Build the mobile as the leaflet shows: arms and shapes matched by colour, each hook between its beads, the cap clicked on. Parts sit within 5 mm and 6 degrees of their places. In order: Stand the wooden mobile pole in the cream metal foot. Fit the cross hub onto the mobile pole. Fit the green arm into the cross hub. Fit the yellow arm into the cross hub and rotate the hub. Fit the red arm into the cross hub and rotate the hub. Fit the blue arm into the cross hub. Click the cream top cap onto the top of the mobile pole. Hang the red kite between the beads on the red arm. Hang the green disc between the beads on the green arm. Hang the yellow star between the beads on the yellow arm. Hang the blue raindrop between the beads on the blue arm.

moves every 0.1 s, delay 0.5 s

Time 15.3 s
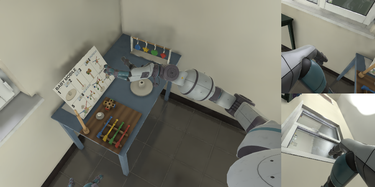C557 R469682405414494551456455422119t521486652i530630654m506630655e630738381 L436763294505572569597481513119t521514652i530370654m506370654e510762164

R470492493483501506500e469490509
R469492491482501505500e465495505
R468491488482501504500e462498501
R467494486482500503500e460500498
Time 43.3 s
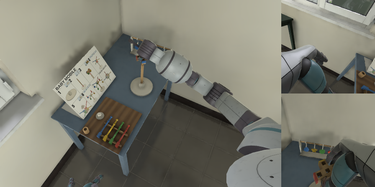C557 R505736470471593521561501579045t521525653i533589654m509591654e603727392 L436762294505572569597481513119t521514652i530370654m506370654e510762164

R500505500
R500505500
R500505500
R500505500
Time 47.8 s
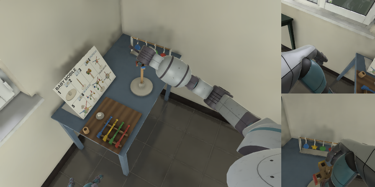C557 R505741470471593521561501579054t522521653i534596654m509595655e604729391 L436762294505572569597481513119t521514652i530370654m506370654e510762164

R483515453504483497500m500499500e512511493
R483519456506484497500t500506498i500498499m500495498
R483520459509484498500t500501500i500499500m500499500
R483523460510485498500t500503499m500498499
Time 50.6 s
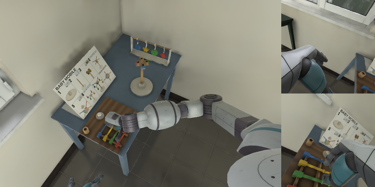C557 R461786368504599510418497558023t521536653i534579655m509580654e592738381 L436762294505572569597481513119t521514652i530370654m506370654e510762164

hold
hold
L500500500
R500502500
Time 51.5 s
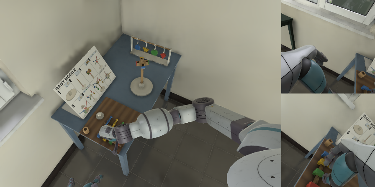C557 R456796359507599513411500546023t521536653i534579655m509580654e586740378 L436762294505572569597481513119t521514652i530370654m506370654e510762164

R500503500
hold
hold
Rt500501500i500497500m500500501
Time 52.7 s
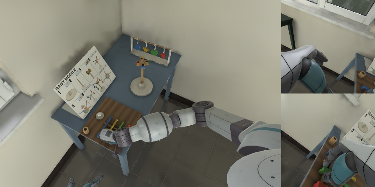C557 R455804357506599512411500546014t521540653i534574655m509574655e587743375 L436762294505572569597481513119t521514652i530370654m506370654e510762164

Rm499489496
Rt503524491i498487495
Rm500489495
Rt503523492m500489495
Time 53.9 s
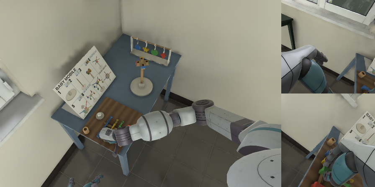C557 R455796358505599512411499546010t521542652i534573655m509573654e586741377 L436762294505572569597481513119t521514652i530370654m506370654e510762164

R522473541500509499500t502517495
R522474541500510499500
R522474541500510500500
R522475541500510500500e517484513
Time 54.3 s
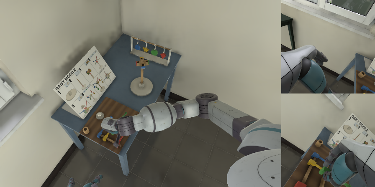C557 R462781369506599511416499554010t521542652i533573655m509573654e592735384 L436762294505572569597480513119t521514652i530370654m506370654e510762164

R522475542501511499500e516483514
R522475541501511499500e515483512
R522476541500511499500e515485510
R522475542500511500500e515485510
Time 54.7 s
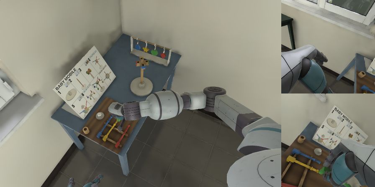C557 R471770386507599510424499565011t521542653i533572654m509573654e601729390 L436762294505572569597480513119t521514652i530370654m506370654e510762164

R523477541500511500500e514486510
R523477541501511499500e512485509
R522475542501512499500e511484508
R521475542500512500500e510485508
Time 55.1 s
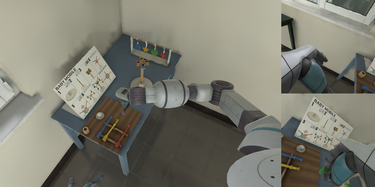C557 R481759404509599509436499577011t521542653i533572654m509573654e608722395 L436762294505572569597481513119t521514652i530370654m506370654e510762164

R522478542500511500500i499491497e510486508
R522478543501511499500e508486507
R522476544501511499500e507485506
R521478544500510500500e506485506
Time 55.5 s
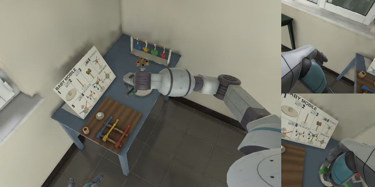C557 R491749422511599507449499586011t521542653i533572654m509573654e614715399 L436762294505572569597481513119t521514652i530370654m506370654e510762164

R520482544500510500500e504487506
R519482546501510500500e502487506
R517485544501509500500
R514489541501508500500
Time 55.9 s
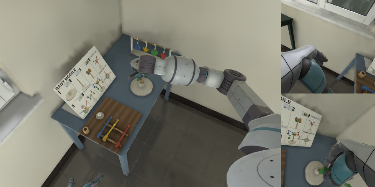C557 R500739441512599505464499593011t521542653i534572654m509573654e617709402 L436762294505572569597481513119t521514652i530370654m506370654e510762164

R510496533501506499500
R506502523501504499500
R502505513501502500500t502516495i499492497m499493497
hold
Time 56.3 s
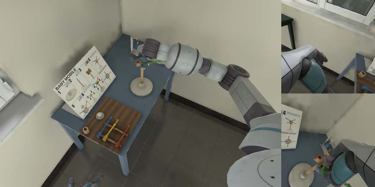C557 R509732460512599503478500598011t521542653i534572654m509573654e618704405 L436762294505572569597481513119t521514652i530370654m506370654e510762164

hold
R500500500501500500500
hold
R500501499
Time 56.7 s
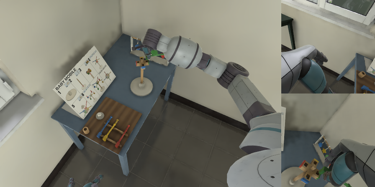C557 R512732471513599502485500599011t521542653i534572654m509573654e616702405 L436762294505572569597481513119t521514652i530370654m506370654e510762164

R499502498501501499500
R499504497502502498500t503517495m499492497
R498504496502502498500
R499504497502502498500
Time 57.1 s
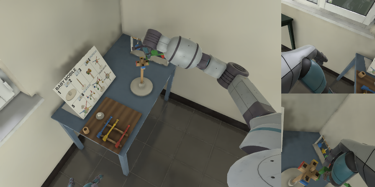C557 R512732471513599503485499599011t521542653i534572654m509573654e616703405 L436762294505572569597481513119t521514652i530370654m506370654e510762164

R500505499
R500506500
R500505500
R501504500
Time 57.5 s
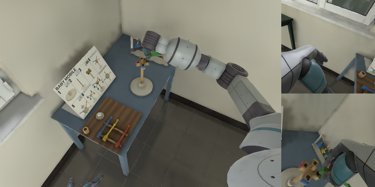C557 R511734470515599505487497599011t521542653i534573654m509573654e615703405 L436762294505572569597481513119t521514652i530370654m506370654e510762164

R501504501t502516495
R501505502
R502505502
R501504502
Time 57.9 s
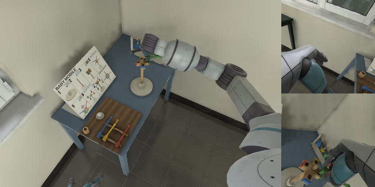C557 R511736470516598506488496599011t522542653i534573654m509573654e615704405 L436762294505572569597481513119t521514652i530370654m506370654e510762164

R500504501
R500504499
R500505499
R499504499
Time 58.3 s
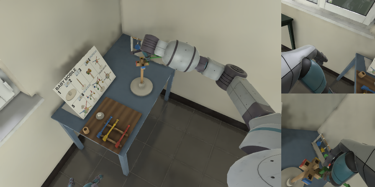C557 R512738470516598506488496599011t521542653i534573654m509573654e615705404 L436762294505572569597481513119t521514652i530370654m506370654e510762164

R499504500
R500504500
R500504500
R500504500
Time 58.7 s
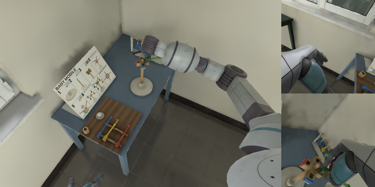C557 R512739470516598506488496599011t521542653i534573654m509573654e616705404 L436762294505572569597481513119t521514652i530370654m506370654e510762164

R500504500
R500504500
Re502497501
hold
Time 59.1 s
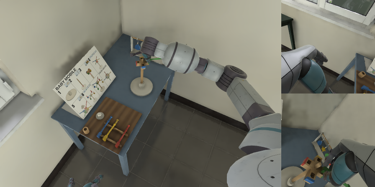C557 R512741470516599506488496599011t521542653i534573654m509573654e615706404 L436762294505572569597481513119t521514652i530370654m506370654e510762164

hold
hold
hold
Rt502512496i498494498m500494497
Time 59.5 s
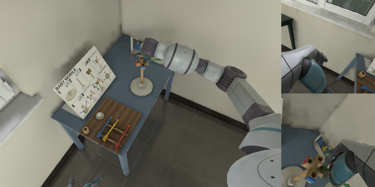C557 R512742470516599506488496599011t521542653i534573654m509573654e616706404 L436762294505572569597481513119t521514652i530370654m506370654e510762164

Rt501504499i499498499m500498499
Rt500499500i500501500m500501500
hold
Rt500499500m500501500
Ri500501500m500501500
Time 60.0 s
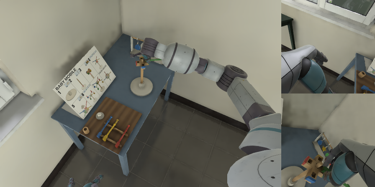C557 R512742470516599506488496599011t521542653i534573654m509573654e616706404 L436762294505572569597481513119t521514652i530370654m506370654e510762164

Rt500497500i500503500m500503500
Rt500497500i500504500m500503500
Rm500503500
Rt500499500i500502500
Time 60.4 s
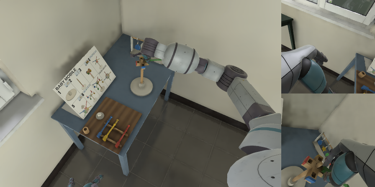C557 R512742470516599506488496599014t521540653i534574654m509575655e616706404 L436762294505572569597481513119t521514652i530370654m506370654e510762164

hold
hold
R500486500i500501500m500501500
R499473498
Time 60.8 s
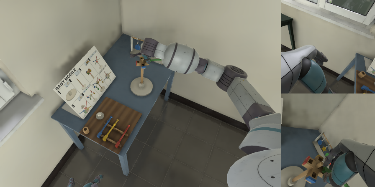C557 R512742470516599506488496599020t521537653i534577654m509578655e616706404 L436762294505572569597481513119t521514652i530370654m506370654e510762164

R492470486500497501500
R484480471500493503500
R478494462502490505500
R476507458504490508500e511511495
R477517457506490510500
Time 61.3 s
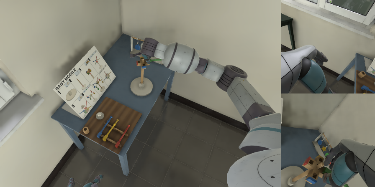C557 R512739470516599506488496599022t521537653i534579654m509579655e615704405 L436762294505572569597481513119t521514652i530370654m506370654e510762164

R479519459507490512500
R480522461507490513500
R480522463507490513500
R479524462508490513500e516520487
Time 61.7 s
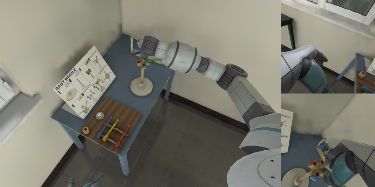C557 R504732458510599510478493597022t521537653i534579654m509580655e617706404 L436762294505572569597480513119t521514652i530370654m506370654e510762164

R479526461509490513500
R478528460509489510500
R477528460508489507500
R475527460506488503500e493518489
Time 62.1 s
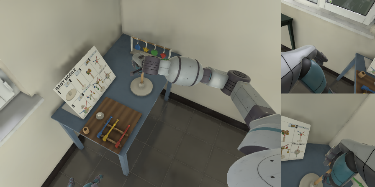C557 R494740441491597520467478592022t521537653i534579654m509580655e624715399 L436762294505572569597480513119t521514652i530370654m506370654e510762164

R475528460504488498500e487513493
R474527461501488493500e479510495
R474526462499488490500e473508497
R475524463498489488500e468504499
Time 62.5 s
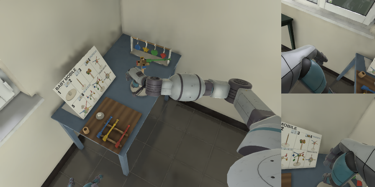C557 R484750424472591529458461582022t521537653i534579654m509580655e627725392 L436762294505572569597481513119t521514652i530370654m506370654e510762164

R476525464497490486500
R475522465495490485500
R475523465494490485500
R474524463495491486500e457502494
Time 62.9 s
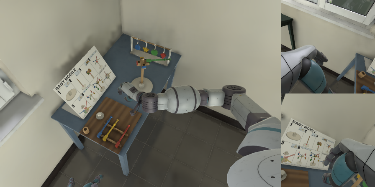C557 R474762407472592529442460571022t521537653i534579654m509580655e619729390 L436762294505572569597481513119t521514652i530370654m506370654e510762164

R474526462495491487500e457502491
R474526462495492489500e460505488
R475526463496492492500e464507485
R478527466497493495500e472509485
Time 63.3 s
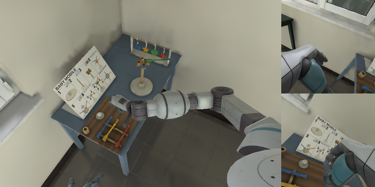C557 R464772392488597521426477563022t521537653i534579654m509580655e602731389 L436762294505572569597481513119t521514652i530370654m506370654e510762164

R481523472498494497500
R488521480499495499500
R493516488
R498510495
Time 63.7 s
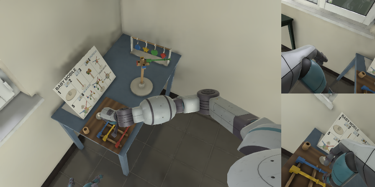C557 R453784375503599514416495554022t521537653i534579654m509580655e585733384 L436762294505572569597481513119t521514652i530370654m506370654e510762164

hold
R500500500500499500500
hold
hold
